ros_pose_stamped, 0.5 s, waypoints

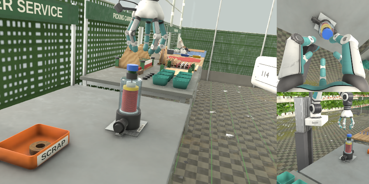R 437 -303 297, 1 -1 -100, -75 -66 0, 70, tips 0 -44 146, 41 -14 146, 25 35 146, -25 34 146, -40 -13 146. Base. Camera 545 454 353, -13 -96 -27, -99 11 9
pose: {position: {x: 0.4373, y: -0.3029, z: 0.2966}, orientation: {x: 0.911, y: -0.412, z: 0.004, w: 0.002}}
gripper: {position: 0.0697}
thumb: {thumb_x: 0.0000, thumb_y: -0.0437, thumb_z: 0.1463}
index: {index_x: 0.0405, index_y: -0.0137, index_z: 0.1462}
middle: {middle_x: 0.0249, middle_y: 0.0346, middle_z: 0.1463}
ring: {ring_x: -0.0247, ring_y: 0.0343, ring_z: 0.1464}
little: {little_x: -0.0400, little_y: -0.0132, little_z: 0.1461}
base: {forward: 0.0000, left: 0.0000, turn_left: 0.000}

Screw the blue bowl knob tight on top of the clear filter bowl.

pose: {position: {x: 0.3877, y: -0.2804, z: 0.3391}, orientation: {x: 0.911, y: -0.413, z: 0.001, w: 0.002}}
gripper: {position: 0.1089}
thumb: {thumb_x: 0.0000, thumb_y: -0.0629, thumb_z: 0.1469}
index: {index_x: 0.0603, index_y: -0.0198, index_z: 0.1468}
middle: {middle_x: 0.0368, middle_y: 0.0509, middle_z: 0.1469}
ring: {ring_x: -0.0366, ring_y: 0.0509, ring_z: 0.1471}
little: {little_x: -0.0595, little_y: -0.0190, little_z: 0.1468}
base: {forward: -0.0001, left: 0.0000, turn_left: 0.000}
